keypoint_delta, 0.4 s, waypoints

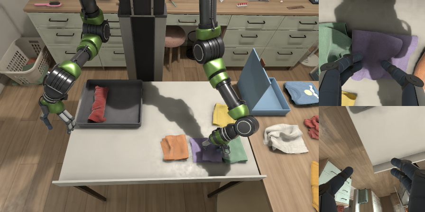R -399 706 348, 2 91 -42, 98 -9 -16, 77, tips 0 -48 145, 12 46 146, -12 46 146. L 282 830 315, 0 100 0, -100 0 -3, 37, tips 0 27 146, 12 -27 147, -12 -26 147. Base. Camera 868, 3 83 55, 100 -3 0

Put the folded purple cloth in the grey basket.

R500501500495500500504499499t500500500i500500500m500500500 L500504501496500498504500498t500501500i500500500m500500500 B500500500
